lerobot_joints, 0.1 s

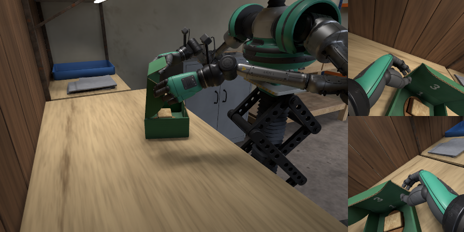R joints 32 41 -42 130 5 -66 119, 525 -54 1024, 50 71 -50, 82 -58 0, 16, tips 15 31 124, 24 63 125, 7 61 125, -10 40 66, -22 39 60. L joints 14 69 -18 124 33 -35 110, 548 215 1021, 46 -74 -49, -85 -53 0, 10, tips 16 -35 125, 24 -59 126, 6 -59 126, -10 -40 66, -21 -39 59. Torso joints 275. Base. Camera 643 912 1241, -18 -90 -40, -98 20 -1
{"right_j1.pos": 32.0, "right_j2.pos": 40.6, "right_j3.pos": -41.6, "right_j4.pos": 130.4, "right_j5.pos": 5.0, "right_j6.pos": -66.2, "right_j7.pos": 118.8, "right_grip.pos": 17, "right_thumb_x.pos": 15.1, "right_thumb_y.pos": 31.4, "right_thumb_z.pos": 124.1, "right_index_x.pos": 23.9, "right_index_y.pos": 63.3, "right_index_z.pos": 124.9, "right_middle_x.pos": 6.7, "right_middle_y.pos": 61.3, "right_middle_z.pos": 125.0, "right_ring_x.pos": -9.6, "right_ring_y.pos": 40.2, "right_ring_z.pos": 65.7, "right_little_x.pos": -21.7, "right_little_y.pos": 39.1, "right_little_z.pos": 59.6, "left_j1.pos": 14.2, "left_j2.pos": 69.1, "left_j3.pos": -17.7, "left_j4.pos": 124.3, "left_j5.pos": 32.7, "left_j6.pos": -34.6, "left_j7.pos": 110.1, "left_grip.pos": 10, "left_thumb_x.pos": 15.5, "left_thumb_y.pos": -34.6, "left_thumb_z.pos": 124.7, "left_index_x.pos": 23.6, "left_index_y.pos": -59.2, "left_index_z.pos": 126.1, "left_middle_x.pos": 6.0, "left_middle_y.pos": -59.1, "left_middle_z.pos": 125.8, "left_ring_x.pos": -10.3, "left_ring_y.pos": -39.9, "left_ring_z.pos": 66.0, "left_little_x.pos": -21.3, "left_little_y.pos": -39.4, "left_little_z.pos": 59.3, "t1.pos": 275.4, "forward.pos": 0.0, "left.pos": 0.0, "turn_left.pos": 0.0}

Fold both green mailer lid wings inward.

{"right_j1.pos": 32.0, "right_j2.pos": 40.6, "right_j3.pos": -41.6, "right_j4.pos": 130.4, "right_j5.pos": 5.0, "right_j6.pos": -66.2, "right_j7.pos": 118.8, "right_grip.pos": 10, "right_thumb_x.pos": 15.1, "right_thumb_y.pos": 34.4, "right_thumb_z.pos": 124.0, "right_index_x.pos": 23.9, "right_index_y.pos": 60.3, "right_index_z.pos": 124.9, "right_middle_x.pos": 6.7, "right_middle_y.pos": 56.3, "right_middle_z.pos": 125.0, "right_ring_x.pos": -9.7, "right_ring_y.pos": 40.1, "right_ring_z.pos": 65.7, "right_little_x.pos": -21.5, "right_little_y.pos": 39.1, "right_little_z.pos": 59.7, "left_j1.pos": 14.2, "left_j2.pos": 69.1, "left_j3.pos": -17.7, "left_j4.pos": 124.3, "left_j5.pos": 32.7, "left_j6.pos": -34.7, "left_j7.pos": 110.1, "left_grip.pos": 0, "left_thumb_x.pos": 14.9, "left_thumb_y.pos": -39.6, "left_thumb_z.pos": 123.7, "left_index_x.pos": 23.6, "left_index_y.pos": -54.9, "left_index_z.pos": 125.4, "left_middle_x.pos": 6.0, "left_middle_y.pos": -53.1, "left_middle_z.pos": 124.8, "left_ring_x.pos": -10.5, "left_ring_y.pos": -40.2, "left_ring_z.pos": 65.4, "left_little_x.pos": -21.0, "left_little_y.pos": -39.4, "left_little_z.pos": 59.3, "t1.pos": 275.4, "forward.pos": -0.1, "left.pos": -0.1, "turn_left.pos": 0.0}
